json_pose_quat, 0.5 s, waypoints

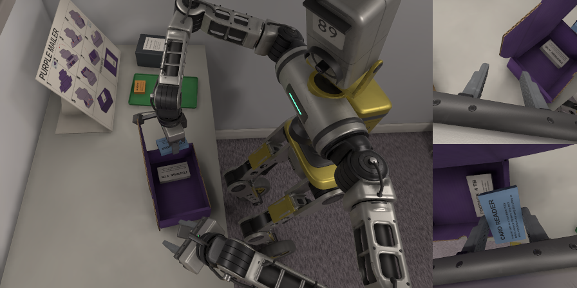R 429 -86 114, -1 0 -100, 13 -99 0, 53. L 475 206 152, 47 -55 -69, -77 -64 0, 52. Base. Camera 495 419 892, -21 -50 -84, -96 27 8
{"right": {"position": [0.429, -0.086, 0.114], "rotation": [0.002, 0.998, 0.067, -0.003], "gripper": 0.053}, "left": {"position": [0.475, 0.206, 0.152], "rotation": [0.166, 0.833, -0.389, 0.357], "gripper": 0.052}, "base": [0.000, 0.000, 0.000]}

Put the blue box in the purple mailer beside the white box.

{"right": {"position": [0.434, 0.031, 0.102], "rotation": [0.001, 1.000, 0.008, -0.002], "gripper": 0.051}, "left": {"position": [0.475, 0.206, 0.153], "rotation": [0.167, 0.833, -0.389, 0.358]}}
